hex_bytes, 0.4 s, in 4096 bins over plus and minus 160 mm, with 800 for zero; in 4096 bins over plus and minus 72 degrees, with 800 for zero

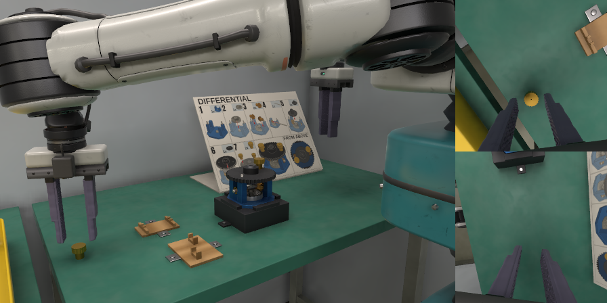R 267 168 947, 0 100 0, -29 0 96, 32. L -286 301 623, 0 100 0, 98 0 18, 44. Base. Camera 351, 0 23 97, 100 1 0

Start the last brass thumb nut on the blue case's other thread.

800800800800800800BF87FF7FE8DC800800800A77800800800
